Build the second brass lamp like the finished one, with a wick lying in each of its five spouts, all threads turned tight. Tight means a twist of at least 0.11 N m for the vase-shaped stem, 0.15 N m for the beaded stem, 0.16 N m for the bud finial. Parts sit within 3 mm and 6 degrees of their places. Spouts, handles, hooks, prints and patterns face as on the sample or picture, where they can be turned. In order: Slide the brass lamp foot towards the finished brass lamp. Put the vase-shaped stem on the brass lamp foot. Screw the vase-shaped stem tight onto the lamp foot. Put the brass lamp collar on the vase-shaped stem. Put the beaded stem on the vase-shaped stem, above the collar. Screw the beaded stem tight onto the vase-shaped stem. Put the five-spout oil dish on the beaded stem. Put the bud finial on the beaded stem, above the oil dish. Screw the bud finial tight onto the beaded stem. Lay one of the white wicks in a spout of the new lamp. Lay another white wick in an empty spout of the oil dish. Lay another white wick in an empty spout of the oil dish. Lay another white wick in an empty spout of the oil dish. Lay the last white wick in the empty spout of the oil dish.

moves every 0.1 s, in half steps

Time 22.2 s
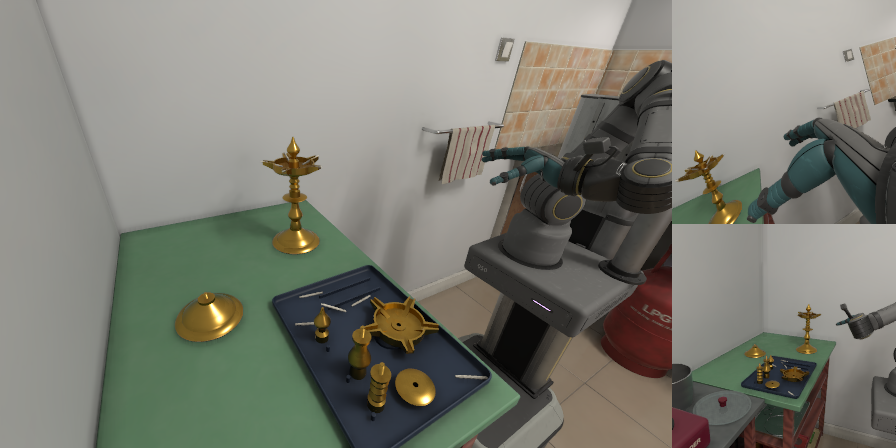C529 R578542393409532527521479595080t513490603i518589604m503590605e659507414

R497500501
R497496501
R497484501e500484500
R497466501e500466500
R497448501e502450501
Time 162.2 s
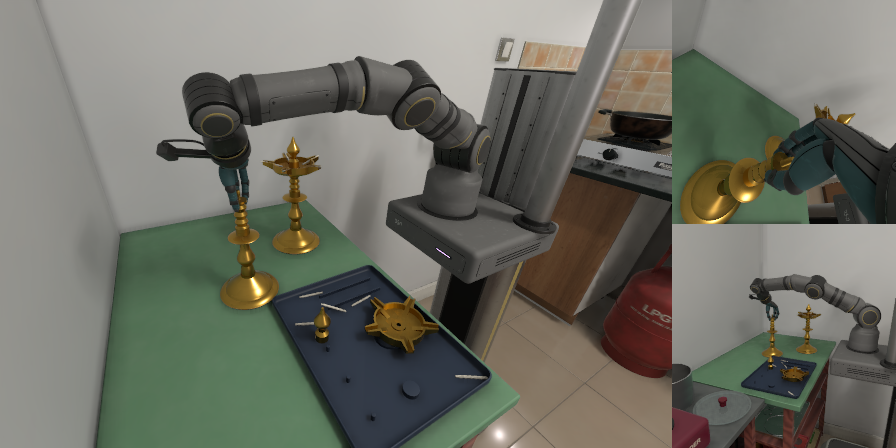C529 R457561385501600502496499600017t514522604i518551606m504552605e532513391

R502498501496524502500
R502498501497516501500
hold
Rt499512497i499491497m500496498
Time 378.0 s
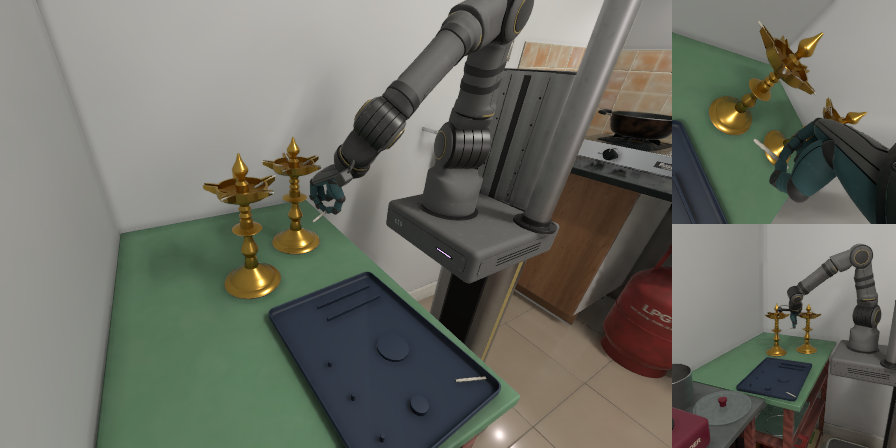C529 R499566390506599508421500562000t515532590i516545591m506538554e571478412

R451434540506454499500
R447436538506454499500
R443438537506454499500
R440440535506454499500
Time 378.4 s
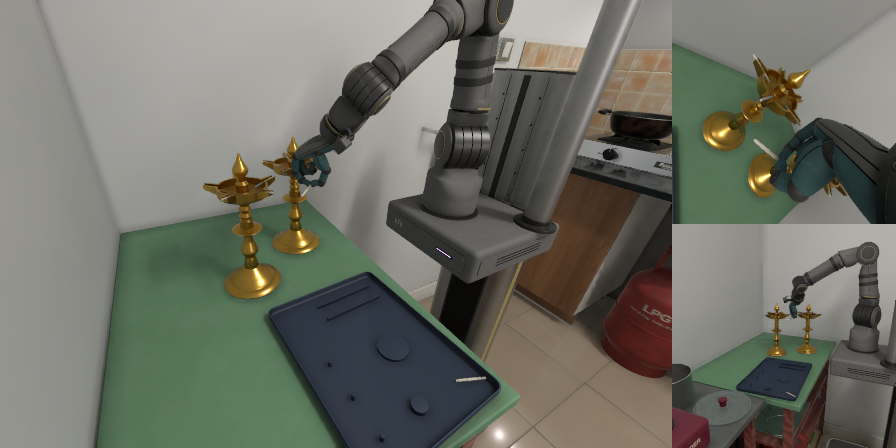C529 R490555397504599512407499538000t515532590i516545591m506538554e570476426

R436442533506452499500
R432444532506452499500
R427446529507452500500
R422452529506454499500
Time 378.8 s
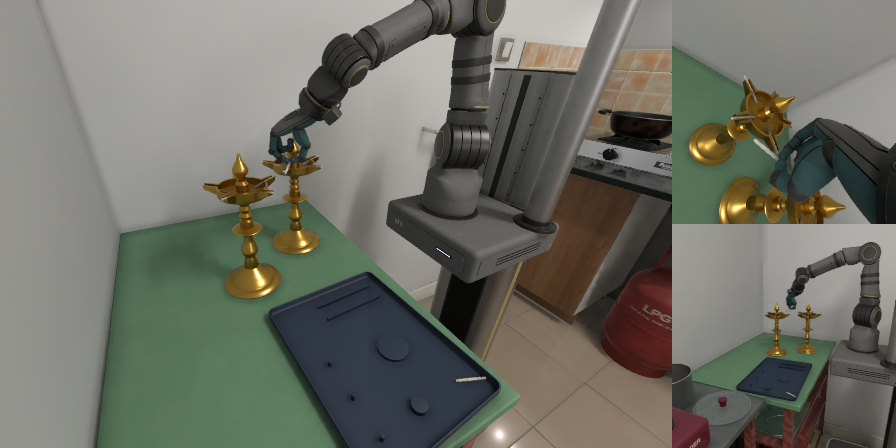C529 R479546402501599516401499511000t515532590i516545591m506538554e569476433

R417456526506454499500
R411460524506454502500
R403466521507452504500
R397488517506452506500
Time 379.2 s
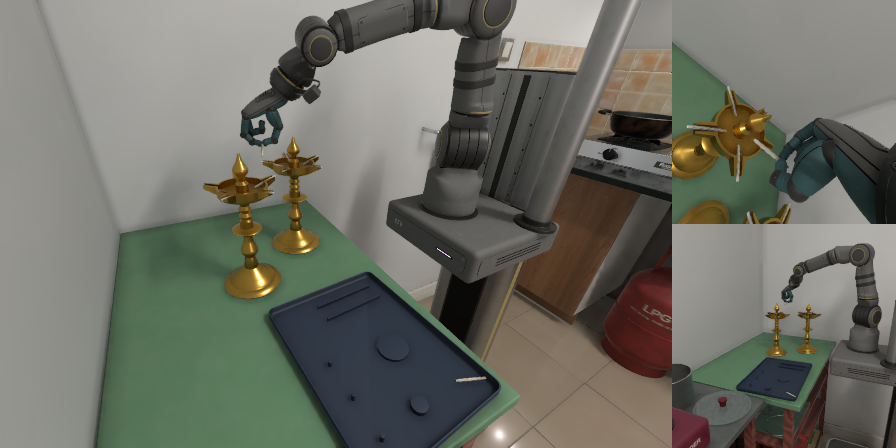C529 R466540406497598519401500487000t515532590i516545591m506538554e567477421

R396518514505454503500
R417546511503460502500
R448558507503468502500
R477546502501480503500
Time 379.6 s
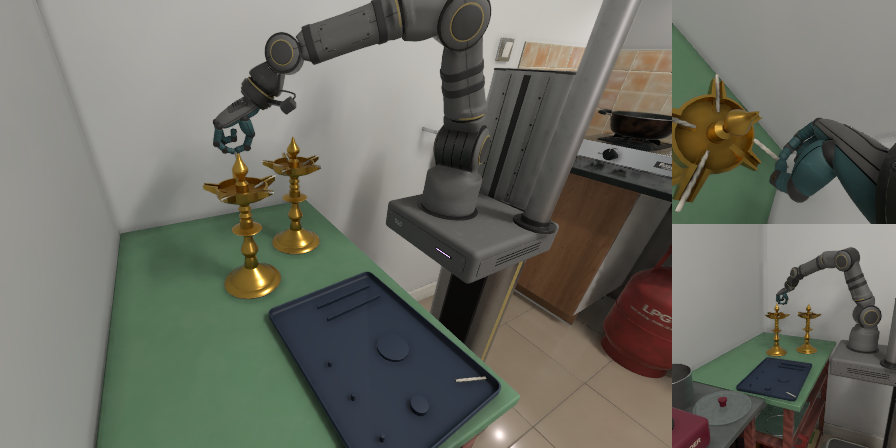C529 R450546408490597521407499462000t515532590i516545591m506538554e555481413

hold
hold
R501502498500498500500
hold
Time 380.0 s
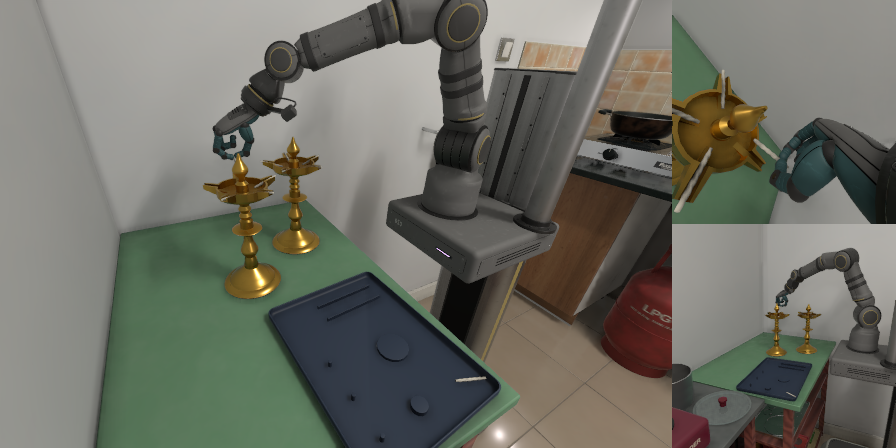C529 R450548408489597520408498460000t515532590i516545591m506538554e553482414

Rt501502500i501496498
hold
hold
hold
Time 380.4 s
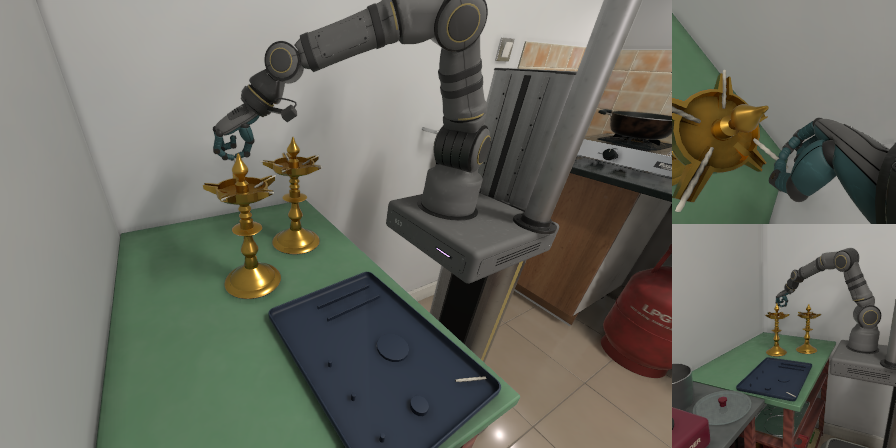C529 R450548408489597520408498460000t515532590i516544591m506538554e553482414

hold
R500500500
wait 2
R501514498498500499500
R501526498
R501534498499500497500
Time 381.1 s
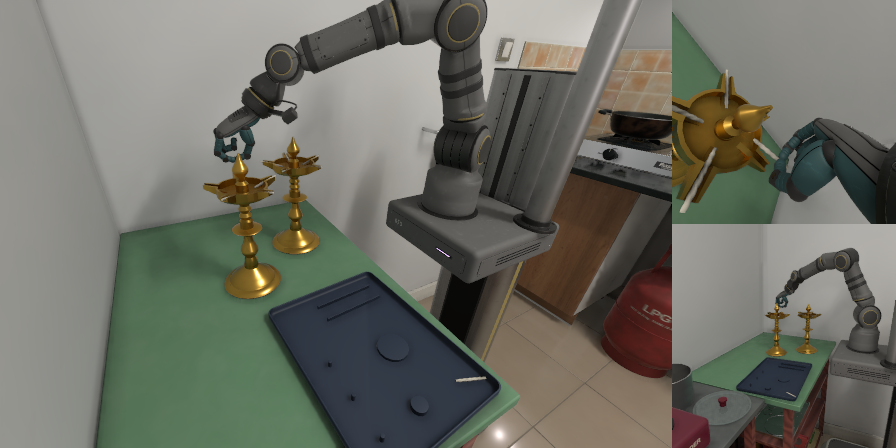C529 R450550408490597520408498460000t515532590i516544591m506538554e553482414

R499532497
R499526497
R500520500
hold
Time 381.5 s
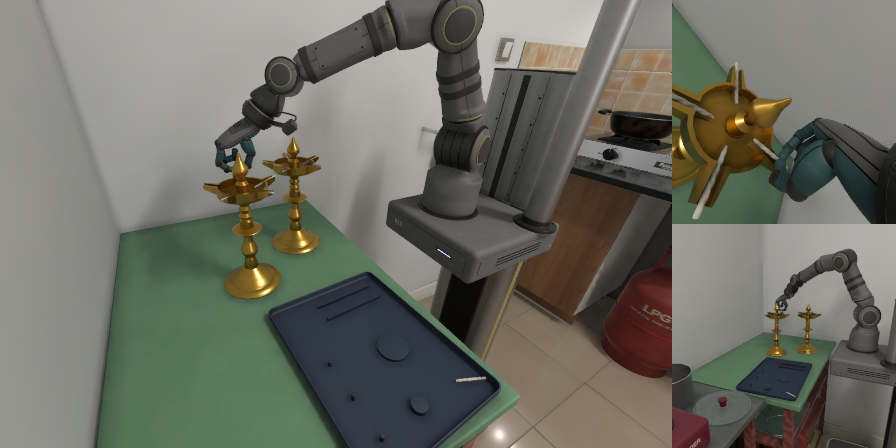C529 R450555407490597520408499460000t515532591i516544591m506538554e552483413

hold
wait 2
R499500502
R498500503
hold
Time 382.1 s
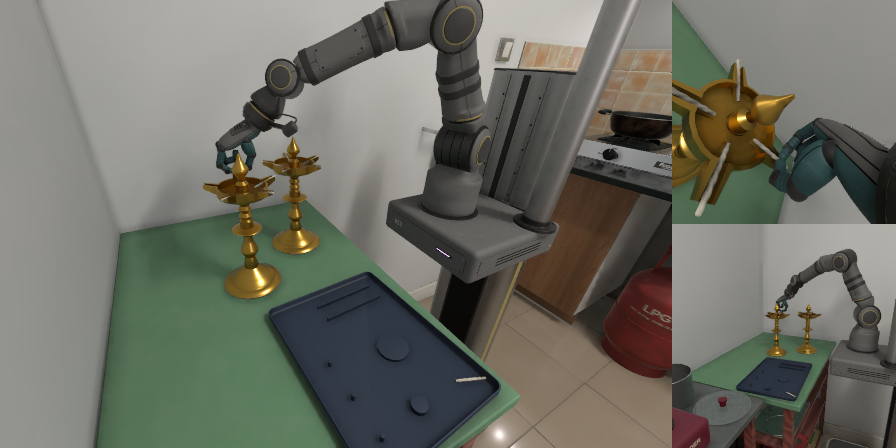C529 R450555408490597520408499460000t515532591i516544591m506538554e551483413

hold
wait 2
R498498499498500499500t500501500i500499499
Rt500499500i500501500
Rt500498500i500502500
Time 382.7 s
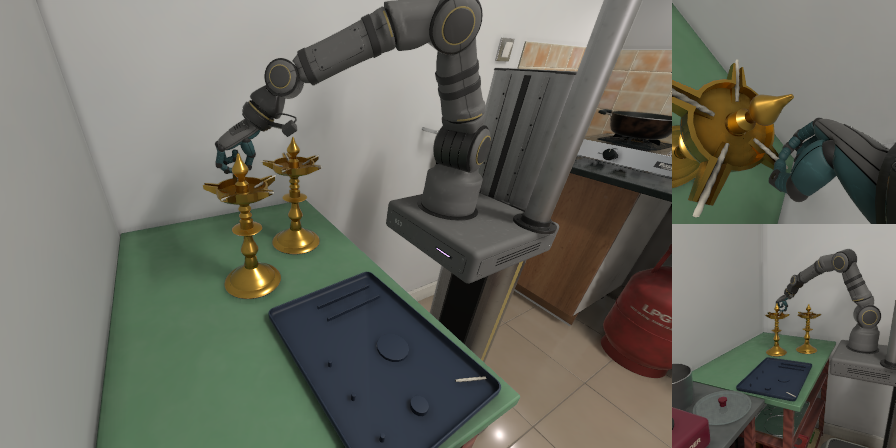C529 R450555408491598519408499460000t515532591i516545591m506538554e551483413

R499496502498500499500t500497500i500502500
R501492503t500497500i500503500
R500480500t500495500i499507500m500499504
R501468498t500497500m500499506
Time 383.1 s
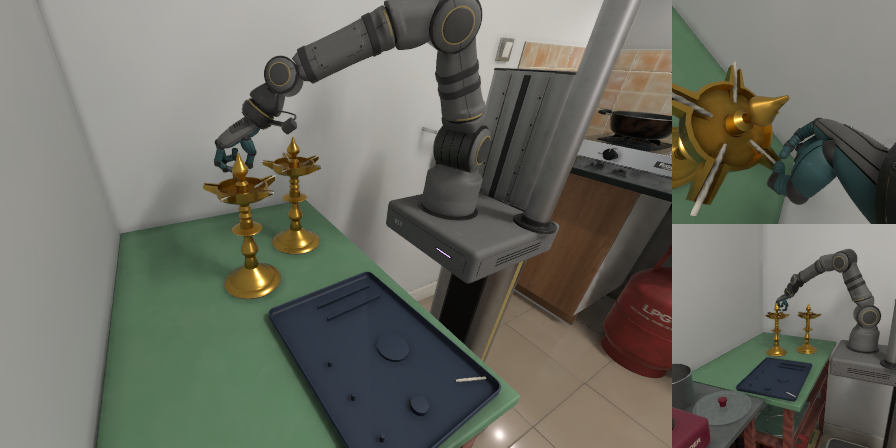C529 R450554408491598519408499460002t515528591i516549591m506537555e551483414

R502456497498496499500i499504500m500499506
R509446496498492499500m499500504
R529436495497482498500m499500503
R555432488497474498500
